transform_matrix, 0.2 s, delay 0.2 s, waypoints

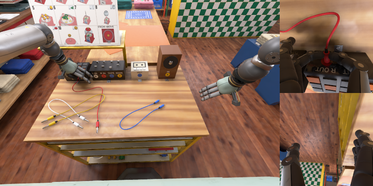R 502 -416 80, 31 -12 -94, 2 99 -12, 126, tips 0 -75 145, 23 74 147, 0 74 147, -23 74 147. L 680 377 36, 11 -15 -98, 14 98 -14, 7, tips 0 13 129, 23 -78 145, 0 -11 130, -23 -78 145. Base. Camera 131 -2 543, 64 -1 -77, -2 -100 0
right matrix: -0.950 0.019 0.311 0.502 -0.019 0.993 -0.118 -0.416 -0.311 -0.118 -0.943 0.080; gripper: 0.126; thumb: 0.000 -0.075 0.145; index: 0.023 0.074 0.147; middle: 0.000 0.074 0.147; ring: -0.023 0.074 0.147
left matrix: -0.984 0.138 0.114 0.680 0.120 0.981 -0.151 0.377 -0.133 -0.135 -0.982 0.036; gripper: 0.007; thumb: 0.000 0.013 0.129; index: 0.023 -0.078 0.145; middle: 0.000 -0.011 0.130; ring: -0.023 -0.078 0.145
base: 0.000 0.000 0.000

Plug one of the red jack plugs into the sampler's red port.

right matrix: -0.950 0.019 0.311 0.502 -0.019 0.993 -0.118 -0.417 -0.311 -0.118 -0.943 0.080
left matrix: -0.983 0.138 0.119 0.676 0.119 0.981 -0.154 0.375 -0.138 -0.137 -0.981 0.038; gripper: 0.010; thumb: 0.000 0.014 0.129; middle: 0.000 -0.012 0.130
base: 0.000 0.000 -0.001
